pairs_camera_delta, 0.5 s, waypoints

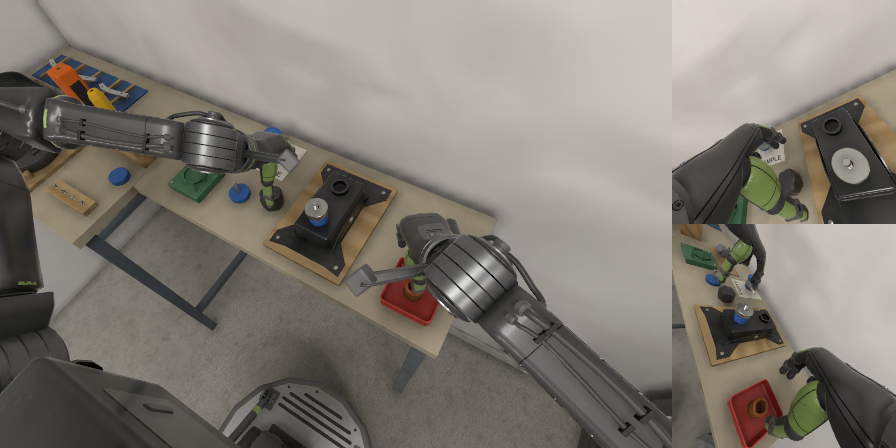R 119 60 555, 9 50 86, -7 -86 51, 62, tips 15 8 124, 24 85 126, 7 85 125, -10 40 66, -21 39 59. L -107 -86 688, 8 52 85, -28 83 -48, 90, tips 15 6 124, 24 -99 125, 6 -100 126, -10 -40 66, -22 -39 60. Base. Camera 664, -8 -51 -85

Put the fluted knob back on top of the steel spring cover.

R: position x=+0 y=+0 z=+0 grip=+1 thumb thumb_x=+0 thumb_y=-1 thumb_z=+0 index index_x=+0 index_y=+0 index_z=+0 middle middle_x=-1 middle_y=+1 middle_z=+0 ring ring_x=+0 ring_y=+0 ring_z=+0 little little_x=+0 little_y=+0 little_z=+0 | L: position x=-38 y=+1 z=+67 rotation rx=-0.9 ry=-7.1 rz=-12.0 grip=+1 thumb thumb_x=+0 thumb_y=+1 thumb_z=+0 index index_x=+0 index_y=+0 index_z=+0 middle middle_x=+0 middle_y=+0 middle_z=+0 ring ring_x=+0 ring_y=+0 ring_z=+0 little little_x=+0 little_y=+0 little_z=+0 | base forward=+0 left=+0 turn_left=+0.0
